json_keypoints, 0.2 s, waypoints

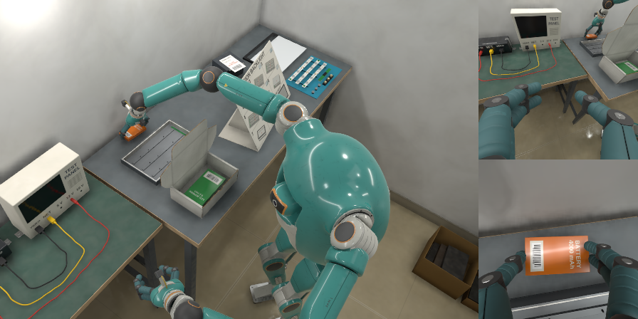R 568 -624 37, 15 -33 -93, -83 -55 6, 91, tips 0 -57 146, 12 47 147, -12 54 147. L 603 134 208, 28 -80 -53, -95 -33 0, 51, tips 0 35 146, 12 -34 146, -12 -34 146. Base. Camera 620 697 1386, -25 -60 -76, -95 29 9
{"right": {"points": [550.7, -585.3, 148.6, 614.6, -593.8, 33.2, 522.2, -654.8, 39.9], "thumb": [0.0, -57.2, 146.2], "index": [11.5, 47.3, 147.0], "middle": [-11.5, 54.4, 146.7]}, "left": {"points": [569.4, 230.3, 272.2, 568.8, 122.7, 208.1, 636.3, 146.0, 208.3], "thumb": [0.0, 34.7, 145.5], "index": [11.5, -33.7, 146.4], "middle": [-11.5, -33.8, 146.4]}, "base": [0.0, 0.0, 0.000]}

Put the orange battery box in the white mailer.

{"right": {"points": [550.8, -584.7, 185.2, 608.3, -597.3, 70.1, 528.4, -650.0, 75.9], "thumb": [0.0, -44.3, 146.8], "index": [11.5, 40.3, 147.0], "middle": [-11.5, 40.0, 146.9]}, "left": {"points": [552.4, 236.8, 271.5, 566.6, 130.1, 207.5, 630.6, 162.7, 207.6], "thumb": [0.0, 34.2, 144.8], "index": [11.5, -34.1, 146.5], "middle": [-11.5, -34.1, 146.5]}, "base": [-0.2, -0.1, 0.000]}
